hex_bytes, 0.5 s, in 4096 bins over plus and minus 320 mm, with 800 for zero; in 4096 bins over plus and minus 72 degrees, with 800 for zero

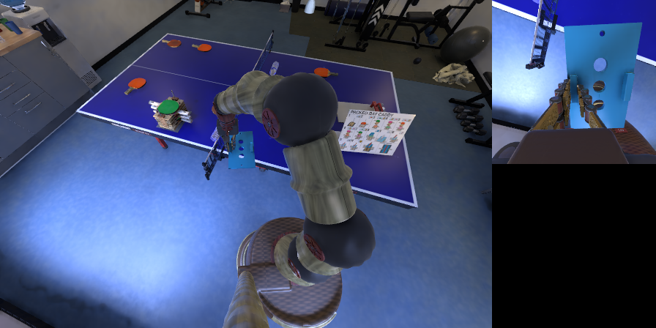R -79 699 499, 0 100 0, 100 0 5, 13. Base. Head -3 60. Camera 1038, 0 87 49, 100 0 0

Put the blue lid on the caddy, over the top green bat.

7FF7FF7FF800800800FFF906AD97AB800800
